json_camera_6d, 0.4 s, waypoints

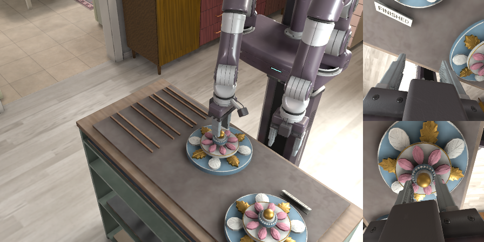R 136 26 1253, 0 75 67, 65 -50 56, 43. L 317 77 1127, 0 75 66, -84 -36 41, 67. Base. Camera 1834, 0 -75 -66
{"right": {"position": [0.136, 0.026, 1.253], "rotation": [-0.757, -0.435, 0.488, 0.654, -0.505, 0.564], "gripper": 0.043}, "left": {"position": [0.317, 0.077, 1.127], "rotation": [-0.550, 0.549, -0.629, -0.835, -0.364, 0.413], "gripper": 0.067}, "base": [0.000, 0.000, 0.000]}

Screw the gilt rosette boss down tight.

{"right": {"position": [0.100, -0.086, 1.286], "rotation": [-0.756, -0.436, 0.488, 0.654, -0.507, 0.561], "gripper": 0.043}, "left": {"position": [0.317, 0.077, 1.127], "rotation": [-0.550, 0.549, -0.629, -0.835, -0.364, 0.413], "gripper": 0.067}, "base": [0.000, 0.000, 0.000]}
